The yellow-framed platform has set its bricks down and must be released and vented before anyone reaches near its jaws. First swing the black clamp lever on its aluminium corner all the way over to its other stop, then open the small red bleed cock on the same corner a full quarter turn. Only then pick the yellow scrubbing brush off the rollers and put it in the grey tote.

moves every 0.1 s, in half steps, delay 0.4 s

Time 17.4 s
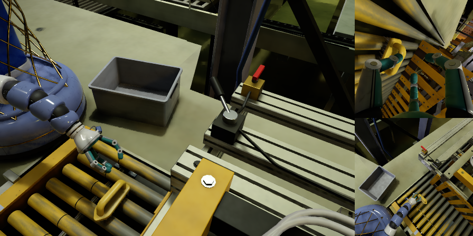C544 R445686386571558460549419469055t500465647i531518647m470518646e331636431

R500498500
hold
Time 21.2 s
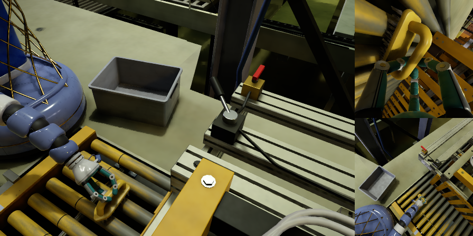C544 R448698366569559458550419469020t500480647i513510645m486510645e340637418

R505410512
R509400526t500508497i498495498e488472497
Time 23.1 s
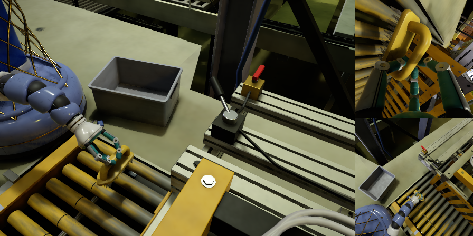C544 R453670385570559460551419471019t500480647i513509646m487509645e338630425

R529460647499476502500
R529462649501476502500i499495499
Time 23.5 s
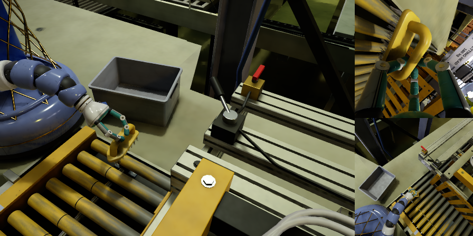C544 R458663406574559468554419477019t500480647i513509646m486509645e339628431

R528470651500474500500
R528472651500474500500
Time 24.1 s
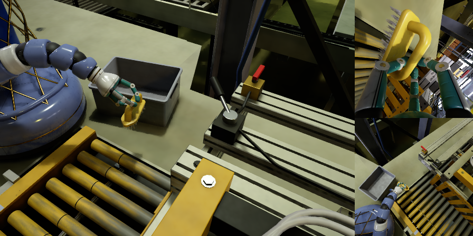C544 R464656440578560482559420487019t500480647i513509646m487509645e345626444

R521494653502474501500
R521496653502474501500
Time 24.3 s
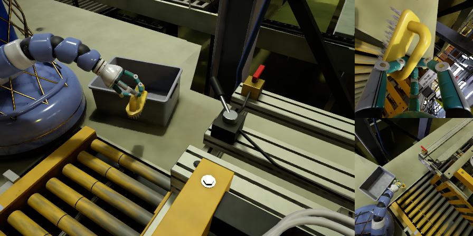C544 R467654452579560488559420492019t500480647i513509646m487509645e347625448

R519502653500474500500
R518510652499476502500
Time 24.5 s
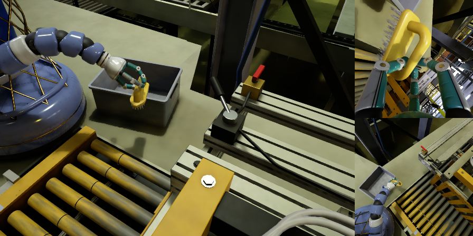C544 R468653464579560493560420495019t500480647i513509646m487509645e350625453

R518518652499476502500
R519522649501476502500
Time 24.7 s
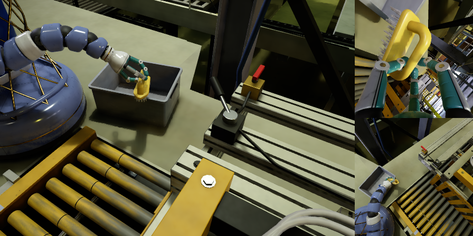C544 R470652476579561498561421499019t500480647i513509646m487509645e353624458

R518540636501480502500
R513550616
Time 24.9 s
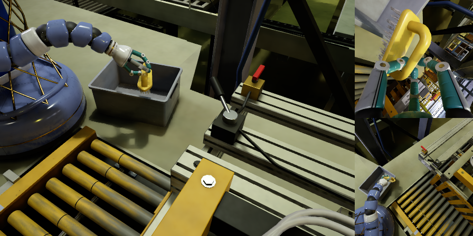C544 R472652488580561503560420503019t500480647i513509646m487509645e355623463

R507542579502492501500
hold
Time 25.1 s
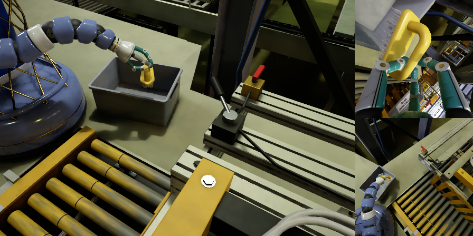C544 R473653500579561508561421507019t500480647i513509646m487509645e358623469

R500510516
hold
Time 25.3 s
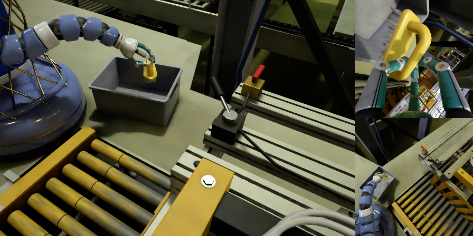C544 R475656511578561512560421510019t500480647i513509646m487509645e361622474

hold
hold
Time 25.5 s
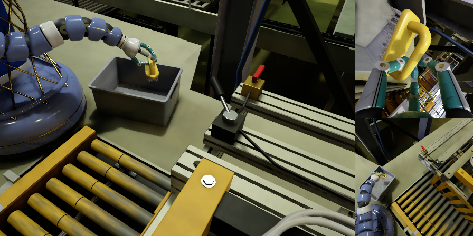C544 R476660519578562514561421511019t500480647i513509646m487509645e362622479

hold
hold
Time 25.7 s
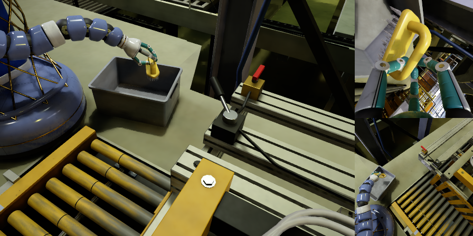C544 R476661521578561515560421512019t500480647i513509646m487509645e362622480

hold
hold
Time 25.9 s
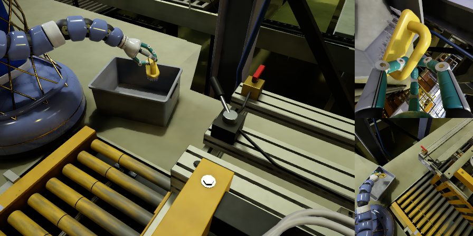C544 R476661521578561515560421512019t500480647i513509646m487509645e362623480

R500500500
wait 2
R499524504
R500552508
R501584513
R502602515
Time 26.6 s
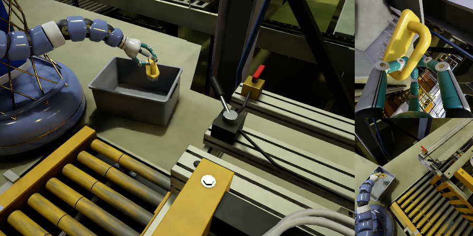C544 R476661521577561515560421512019t500480647i513509646m487509645e362623480

R501616513
R500626508i500495498m500495499
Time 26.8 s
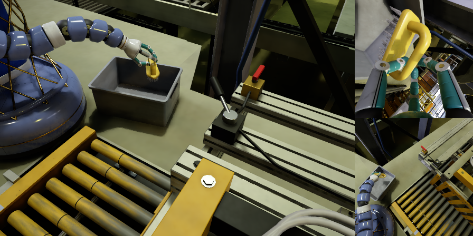C544 R476664522577562515560421512019t500480647i513509646m487509645e363623480

R499624504
R499618504e534520497
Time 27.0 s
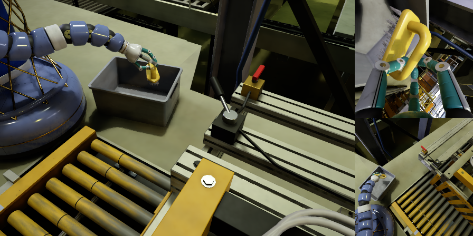C544 R476669522578561515560421512019t500480647i513509646m487509645e363624481

R498612499e539516494
R498606499e544512498
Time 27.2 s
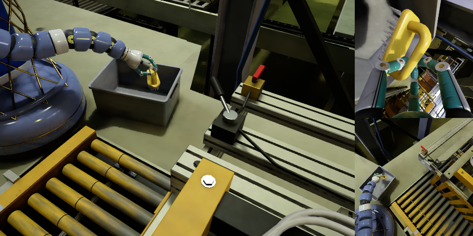C544 R476679523578561515560421512019t500480647i513509646m487509645e363626482

R500590500
R502572501
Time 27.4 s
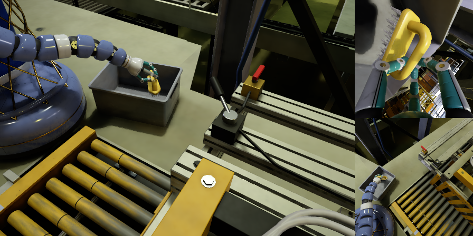C544 R476689524578561515560421511019t500479647i513509645m486509645e365628482

R500558500
R499544502
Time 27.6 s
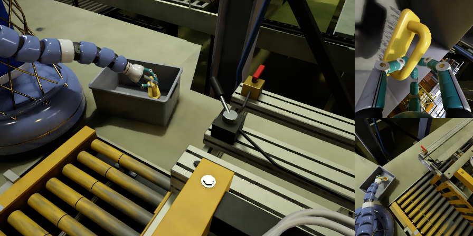C544 R476698524578561515560421512019t500479647i513508645m486509645e367630482

R501528502
R500518500
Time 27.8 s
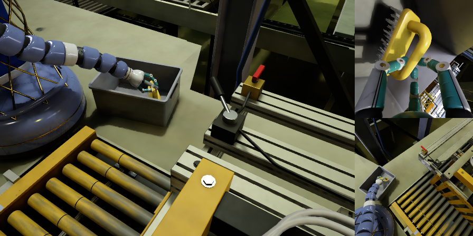C544 R476705524578561515559420512019t500479647i513508645m486509645e371630482

hold
hold
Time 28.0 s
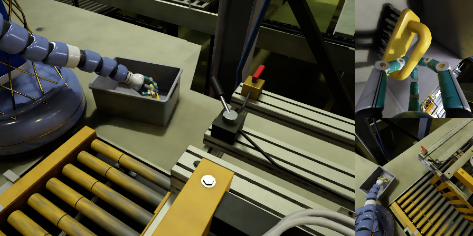C544 R476709524578561515559420512019t500479647i513508645m486509645e373630483

hold
hold
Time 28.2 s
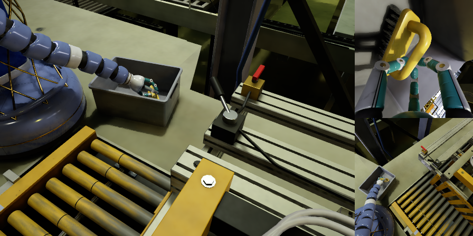C544 R476711524578561516560421512019t500479647i513508645m486509645e375630484

hold
hold
